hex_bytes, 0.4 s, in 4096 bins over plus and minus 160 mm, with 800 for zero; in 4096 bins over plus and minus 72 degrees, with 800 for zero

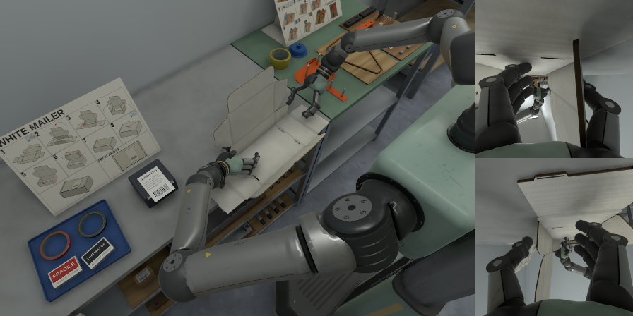R 228 907 846, -57 64 -52, 68 0 -74, 70, tips 0 -45 145, 23 43 147, 0 43 147, -23 42 147. L 9 923 632, 47 52 72, -81 -7 58, 70, tips 0 45 145, 23 -43 146, 0 -43 147, -23 -43 146. Base. Camera 961, -1 83 56, 100 2 0

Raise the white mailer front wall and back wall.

89B7D27B77B591B82371F8008008008008008008008008008008008007A88137CC80080080074C800800800800800800800800800800800800800800800
